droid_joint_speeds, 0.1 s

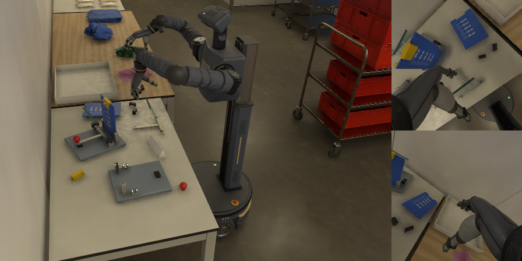R joints 83 91 -51 137 -104 76 -132, 430 -330 1123, 26 0 -97, 97 0 26, 96, tips 15 -12 123, 21 106 124, 4 106 125, -13 107 122, -28 104 102. L joints 113 21 -102 98 110 -79 71, 441 4 1030, -57 -4 -82, -82 9 57, 96, tips 15 12 123, 24 -105 124, 6 -106 125, -10 -40 66, -22 -39 60. Torso joints 654. Base. Camera 751 1745 1986, -27 -78 -56, -95 29 5

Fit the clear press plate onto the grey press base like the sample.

[-0.02, 0.02, -0.02, 0.01, -0.02, -0.04, 0.01, 0.00, 0.000, 0.000, 0.000, 0.000, 0.000, 0.000, 0.000, 0.000, 0.000, 0.000, 0.000, 0.000, 0.000, 0.000, 0.000, 0.20, -0.11, -0.31, -0.07, 0.11, 0.07, 0.04, 0.00, 0.000, 0.000, 0.000, 0.000, 0.000, 0.000, 0.000, 0.000, 0.000, 0.000, 0.000, 0.000, 0.000, 0.000, 0.000, 0.010, 0.000, 0.000, 0.00]
